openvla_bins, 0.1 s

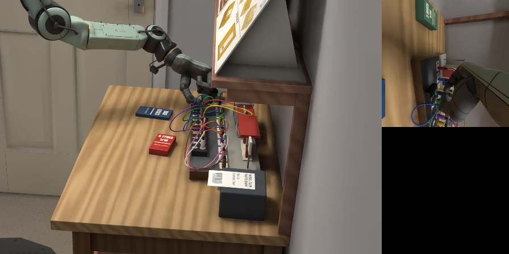R 39 -70 1962, 20 91 -37, 95 -9 29, 0, tips 22 42 130, 25 66 131, 8 54 76, -13 51 68. Camera 866, 5 -90 -44

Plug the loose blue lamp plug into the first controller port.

128 129 128 128 128 128 1 128 128 128 128 128 128 128 128 128 128 128 128
